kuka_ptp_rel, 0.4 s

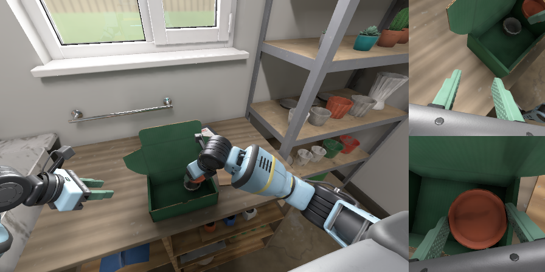R joints 63 26 -50 103 36 -86 -148, 550 -115 125, 43 17 -89, 36 -93 0, 82. L joints 53 38 -27 113 63 -82 -11, 515 177 200, 37 -51 -78, -81 -58 0, 46. Torso joints 459. Base. Camera 163 -25 626, 74 -23 -63, -29 -96 0

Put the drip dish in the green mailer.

R: PTP_REL {A1 4.65, A2 -12.06, A3 -5.00, A4 -12.37, A5 -1.27, A6 3.16, A7 -4.62}
R: GRIP(75.2)
L: PTP_REL {A1 -0.04, A2 -0.03, A3 -0.06, A4 0.03, A5 -0.08, A6 0.01, A7 0.05}
